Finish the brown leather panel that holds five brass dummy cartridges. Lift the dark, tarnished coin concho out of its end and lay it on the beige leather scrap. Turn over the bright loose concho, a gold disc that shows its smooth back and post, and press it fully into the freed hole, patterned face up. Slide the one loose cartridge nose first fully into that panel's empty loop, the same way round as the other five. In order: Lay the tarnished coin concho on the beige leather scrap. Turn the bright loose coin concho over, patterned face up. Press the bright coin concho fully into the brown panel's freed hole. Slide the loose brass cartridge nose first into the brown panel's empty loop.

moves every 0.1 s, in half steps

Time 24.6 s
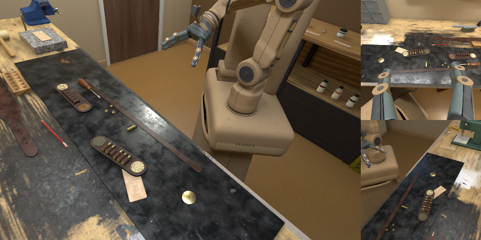C541 R509578412438555444430493571106t500437622i510562623m490562623e576529404

R498500499
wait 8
R494504493501500498500
R478516476508496492500
R459530456515492486500
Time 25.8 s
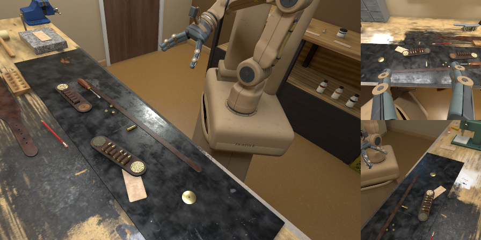C541 R507579410440558445429493570106t500437622i510562623m490562623e577529405

R448538442517490486500
R442544437517492486500
R442546435516494488500
R442548435512494489500
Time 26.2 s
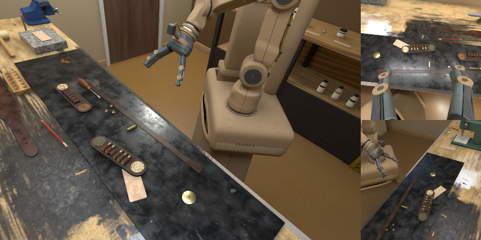C541 R496589397451571449423493564106t500437622i510562623m490562623e571529411

R444550437510494490500
R445550439512494491500
R445552439512494491500
R445554439512494491500
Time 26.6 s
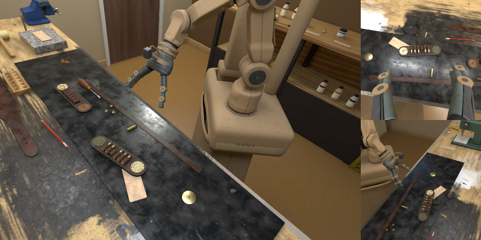C541 R486598386459578453420494560106t500437622i510562623m490562623e554531411

R445556439512494491500
R447558440512494489500
R450562444512494489500
R455564449514494489500
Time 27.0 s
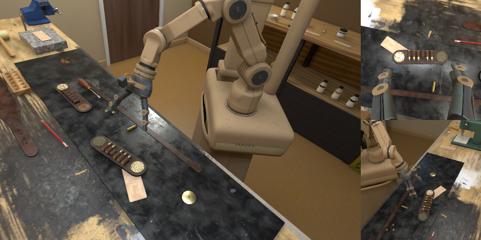C541 R473613372469586460416495555106t500437622i510562623m490562623e537540404

R467562463512494489500
R480554476508496492500
R491532488505498497500
hold
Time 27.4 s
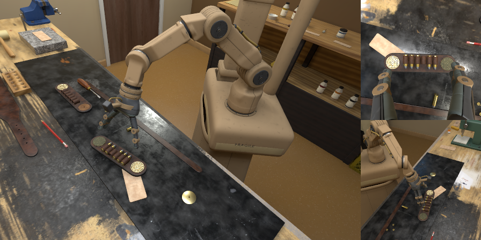C541 R468624366476591466414497551106t500437622i510562623m490562623e528550399

hold
hold
hold
hold
R497500497
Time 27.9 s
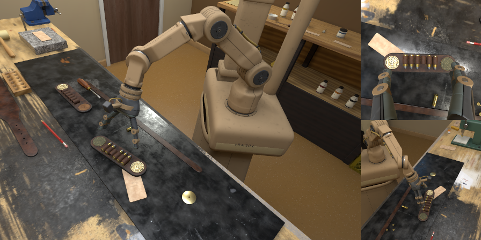C541 R468624366476591466414497552106t500437622i510562623m490562623e528550399

hold
hold
hold
R492520485
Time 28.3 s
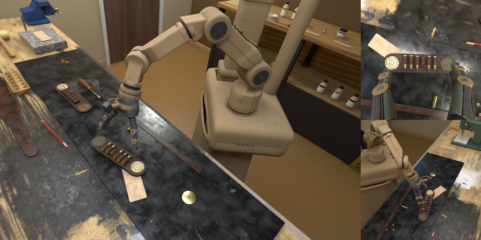C541 R468624366476591465414497552106t500437622i510562623m490562623e528550398

R485538473500498500500
R485548471
R487550478
R493544487
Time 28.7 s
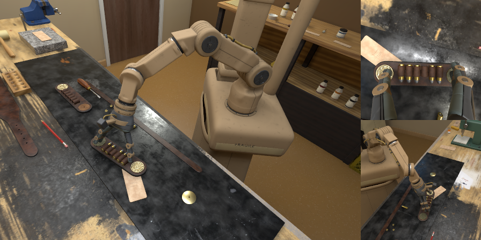C541 R465634361476591465414497551106t500437622i510562623m490562623e523558395

R499532494
R500516498
hold
R500500498
Rt500503500i500498500m500497500
